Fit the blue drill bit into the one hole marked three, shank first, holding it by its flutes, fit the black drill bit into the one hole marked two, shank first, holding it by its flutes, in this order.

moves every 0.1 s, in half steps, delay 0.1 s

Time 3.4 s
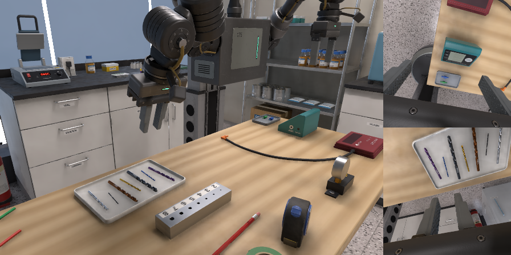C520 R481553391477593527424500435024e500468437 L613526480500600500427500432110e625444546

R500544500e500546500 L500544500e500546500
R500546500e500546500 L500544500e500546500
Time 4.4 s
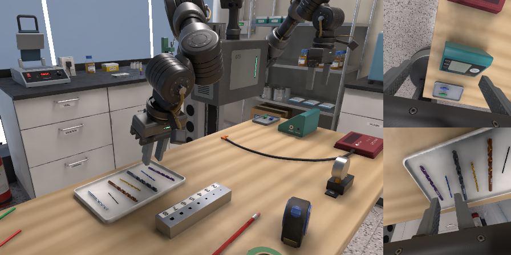C520 R481572392477593527424500435024e500489437 L613545480500600500427500432110e625465546

hold
hold
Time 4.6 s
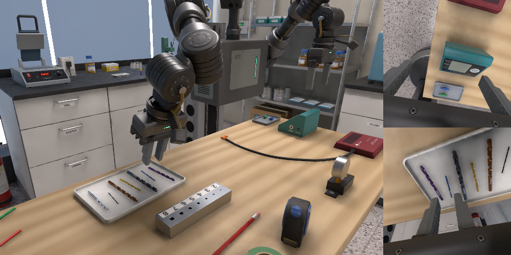C520 R481572392477593527424500435024e500489437 L613545480500600500427500432110e625465546

hold
R496508501506500504487
R493516505510500509500
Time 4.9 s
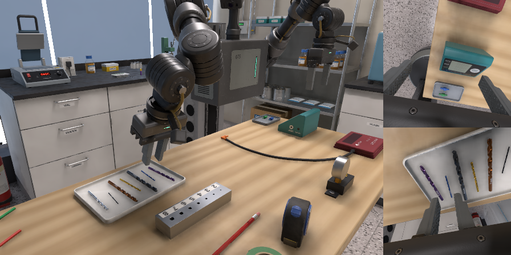C520 R481572392477593527424500435024e500489437 L613546480500600500427500432110e625465546

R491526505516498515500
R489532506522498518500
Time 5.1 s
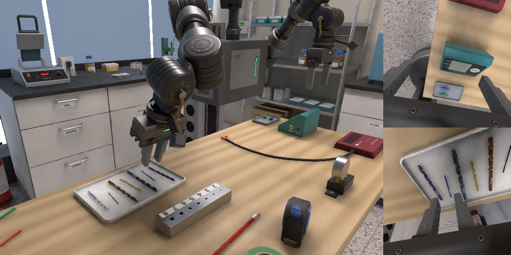C520 R480573392474592530424500435023e504492436 L613546480500600500427500432110e625465546

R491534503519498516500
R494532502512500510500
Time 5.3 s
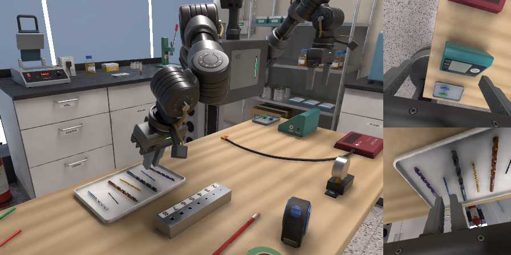C520 R479576392469588536425500434011e510499433 L613546480500600500427500432110e625465546

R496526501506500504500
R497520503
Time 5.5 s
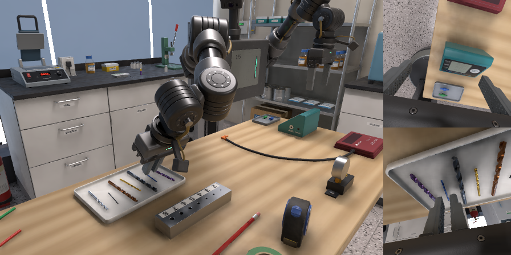C520 R479580392465584540425500434011e514505431 L613546480500600500427500432110e625465546

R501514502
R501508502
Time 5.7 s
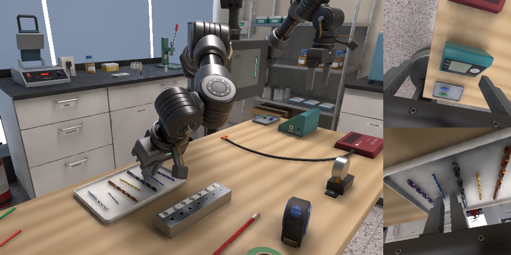C520 R478582393464584541425501434011e515507431 L613546480500600500427500432110e625465546

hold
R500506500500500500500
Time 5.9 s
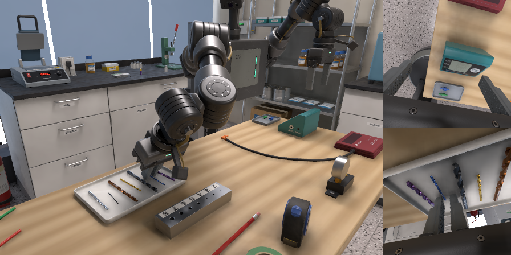C520 R478582393464584541425500434011e515507431 L613546480500600500427500432110e625465546

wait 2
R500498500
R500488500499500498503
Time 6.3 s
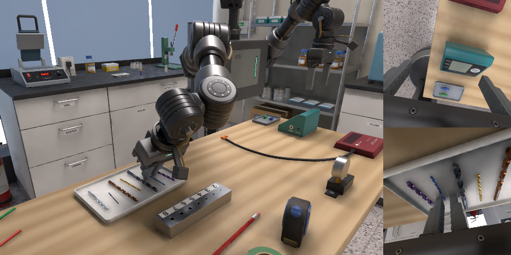C520 R478582393464584541425500434011e515507431 L613546481500600500427500432110e625465546

R502474499497500497500
R504460500491500493510
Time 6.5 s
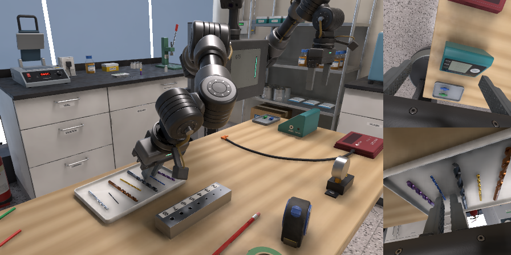C520 R478582393464584541425500434011e515506431 L613546480500600500427500432110e625466546

R508458499484500487500
R512464498480500482503
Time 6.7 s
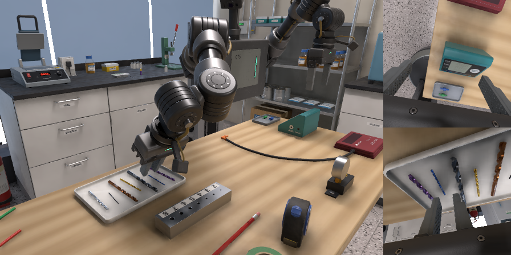C520 R479578393466585539425500434021e513502432 L613546480500600500427500432110e625466546

R509478497481500484500
R507486497487500488500
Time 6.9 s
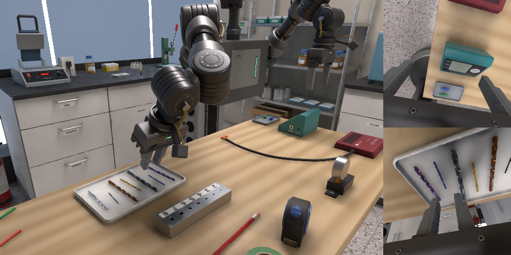C520 R480574392471590533425500434024e507495434 L613546480500600500427500432110e625465546

R506494498493500494500
R504496499
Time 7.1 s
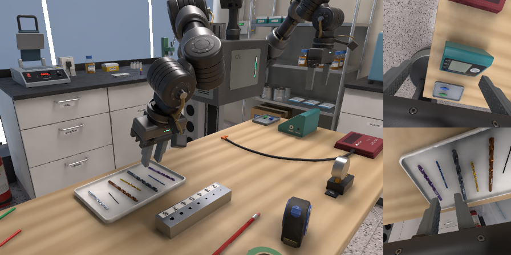C520 R480573392475593528425500434024e501491437 L613546480500600500427500432110e625466546

hold
hold
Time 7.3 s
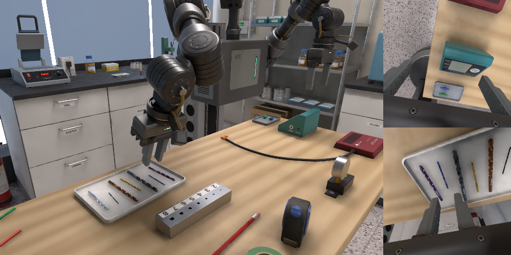C520 R481572392476593527425500434024e500490437 L613546480500600500427500432110e625465546

hold
R503506497503500503487
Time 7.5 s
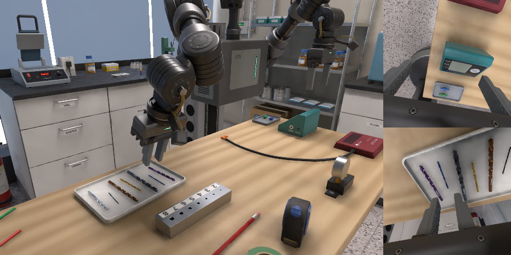C520 R481572392476593527425500434024e500490437 L613546480500600500427500432110e625465546

R508512493507498506500
R511522485511494511500
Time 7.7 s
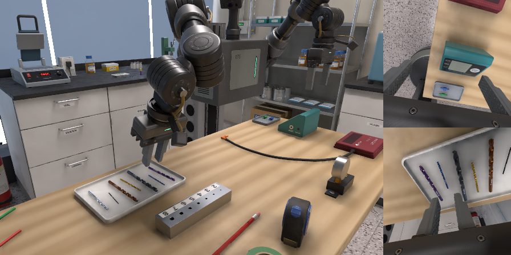C520 R481573392475593529425500434024e501490437 L613546480500600500427500432110e625465546

R515528482514490514500
R515534484514492514500
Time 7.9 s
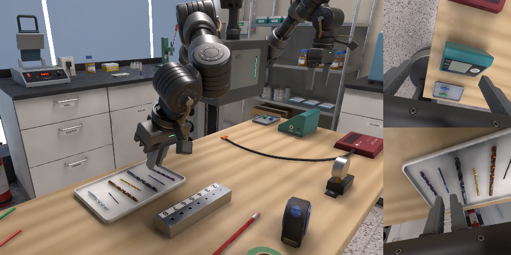C520 R482575390471590531427500432011e507495434 L613546480500600500427500432110e625465546

R511532489510494509500
R504526494
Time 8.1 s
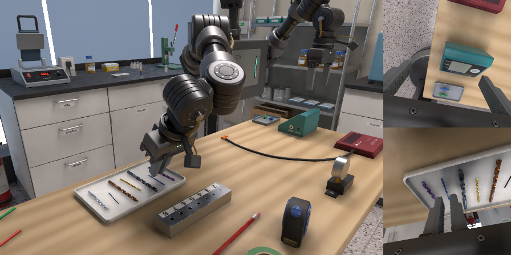C520 R484579388466587535428500430011e515502432 L613546480500600500427500432110e625465546

R499518498
R500512500500500500500
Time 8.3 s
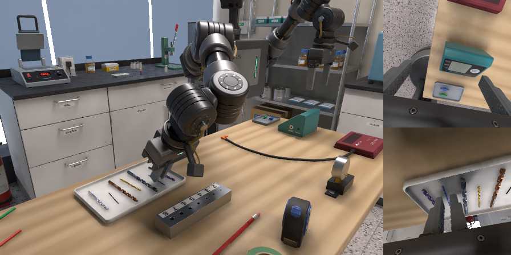C520 R484581388465586536429500429011e517506431 L613546480500600500427500432110e625465546

R501508502
hold
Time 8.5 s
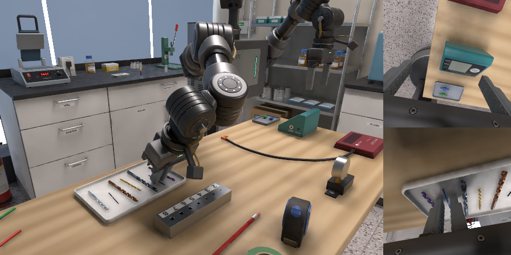C520 R484582388464586536429500430011e517507431 L613546480500600500427500432110e625465546

hold
R500504500
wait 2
R500504500500500500497
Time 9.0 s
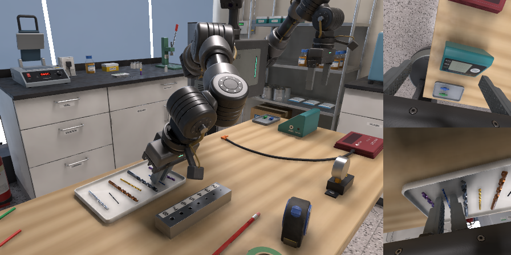C520 R484582388464586536429500429011e517508431 L613546480500600500427500432110e625465546

hold
hold
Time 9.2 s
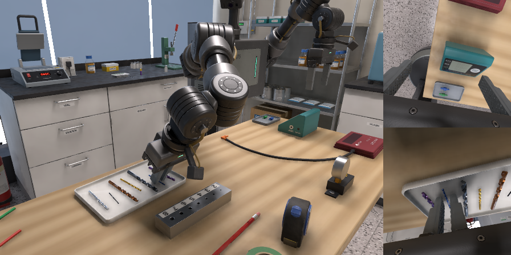C520 R484582388464586536429500429007e517508431 L613546480500600500427500432110e625465546

R500504500500500500497
hold
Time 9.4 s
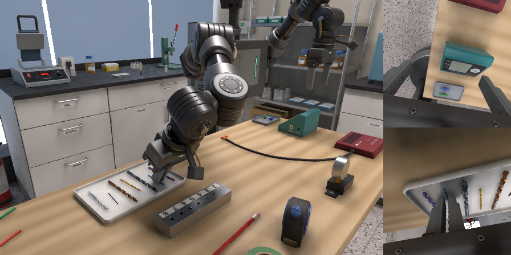C520 R484582388464586536429500429006e518508431 L613546480500600500427500432110e625465546

hold
hold
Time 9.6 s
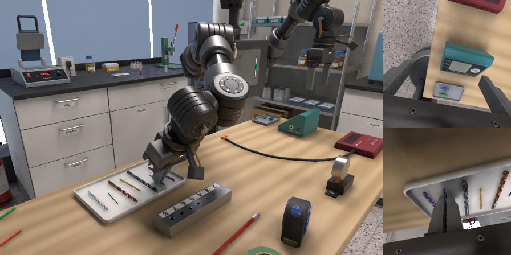C520 R484582388464586536429499430002e518508431 L613546480500600500427500432110e625465546

hold
R500498500
R500492500499500496500
R505480496493502494500
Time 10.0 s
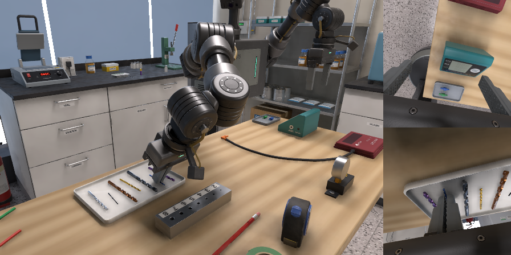C520 R484582388464586536429500429002e518508431 L613546480500600500427500432110e625466546

R512472493486502490500
R520468490477504485500
